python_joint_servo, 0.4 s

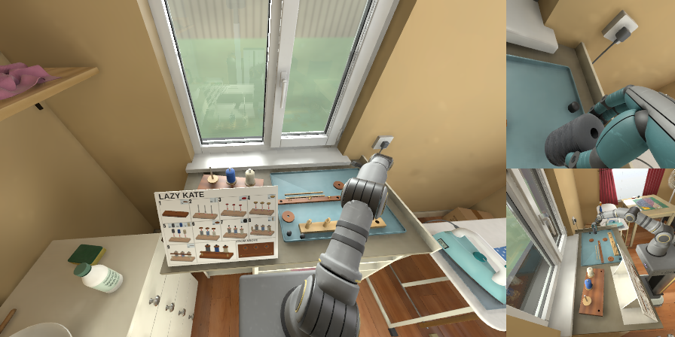R joints 32 58 -18 56 12 32 7, 538 -431 104, 0 0 -100, 61 -79 0, 39, tips 12 13 104, 17 64 105, 3 64 105. Torso joints 588. Base. Camera 22 153 717, 72 -5 -69, -6 -100 0
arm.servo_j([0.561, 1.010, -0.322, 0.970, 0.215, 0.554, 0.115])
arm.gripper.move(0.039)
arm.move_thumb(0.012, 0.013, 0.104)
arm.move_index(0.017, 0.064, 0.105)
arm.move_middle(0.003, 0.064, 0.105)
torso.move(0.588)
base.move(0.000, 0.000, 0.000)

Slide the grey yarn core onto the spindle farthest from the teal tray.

arm.servo_j([0.559, 1.003, -0.324, 0.972, 0.213, 0.560, 0.116])
arm.gripper.move(0.024)
arm.move_thumb(0.013, 0.027, 0.102)
arm.move_index(0.017, 0.055, 0.103)
arm.move_middle(0.003, 0.059, 0.104)
base.move(0.000, 0.002, 0.000)
